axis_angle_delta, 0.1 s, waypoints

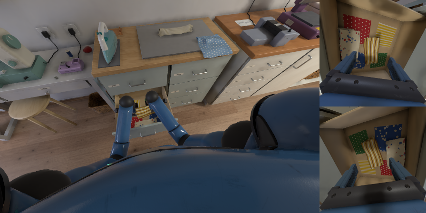R 502 -48 611, 31 1 -95, -95 0 -31, 90. L 502 95 611, 31 0 -95, 95 0 31, 90. Base. Camera 94 -15 1334, 47 -11 -88, -23 -97 0

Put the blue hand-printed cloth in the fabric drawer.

right position: 0.1 -0.3 4.1; rotation: 0.00 -1.00 0.00 6.7
left position: 0.2 -0.3 4.0; rotation: 0.00 -1.00 0.00 6.7
base: 0.0 0.1 0.0
